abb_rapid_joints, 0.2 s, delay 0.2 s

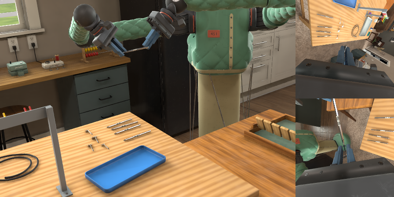R joints 79 69 -61 97 -51 102 -24, 691 -439 1099, -24 59 -77, 82 -31 -49, 13. L joints 108 9 -92 98 75 -55 -38, 747 -322 1138, 46 -54 -70, 49 -50 71, 5. Torso joints 577. Camera 2005 -106 1402, -92 -17 -36, -15 99 -6
T_ROB_R: MoveAbsJ [79.4,69.1,-60.9,97.3,-51.4,101.7,-23.9], vmax, fine, tool0;
T_ROB_R: g_MoveTo 12.5;
T_ROB_L: MoveAbsJ [107.6,9.5,-91.6,97.6,74.6,-54.8,-38.3], vmax, fine, tool0;
T_ROB_L: g_MoveTo 4.7;
Set_torso [577.3];

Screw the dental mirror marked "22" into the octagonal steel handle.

T_ROB_R: MoveAbsJ [80.1,75.8,-59.4,112.8,-76.8,85.7,-21.9], vmax, fine, tool0;
T_ROB_L: MoveAbsJ [108.3,3.6,-89.6,84.5,97.6,-71.4,-45.1], vmax, fine, tool0;
T_ROB_L: g_MoveTo 0.0;
